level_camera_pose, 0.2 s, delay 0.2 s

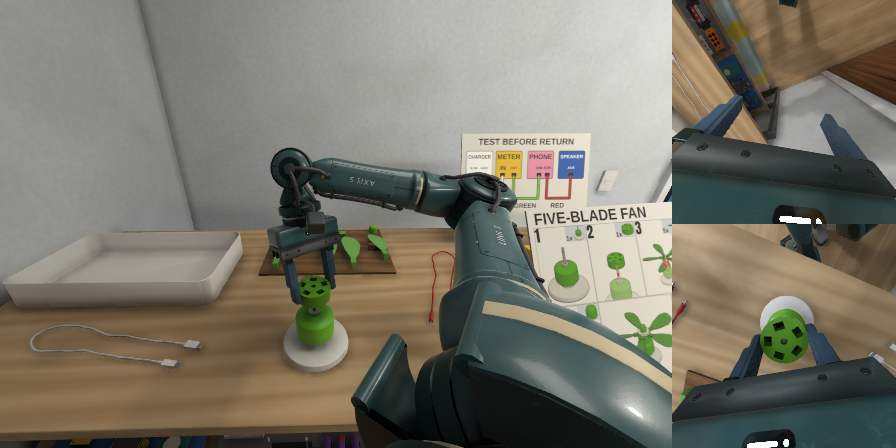R -39 293 374, 14 97 -20, -82 0 -58, 59. L -484 139 10, 0 100 0, -57 0 -82, 110. Base. Head -55 24. Camera 426, 0 41 91, 100 0 0
R490573344514597480418500442059 L379535253500600500443500418110 B500500500 E500500

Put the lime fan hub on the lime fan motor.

R490580344514597480418500442049 E501500
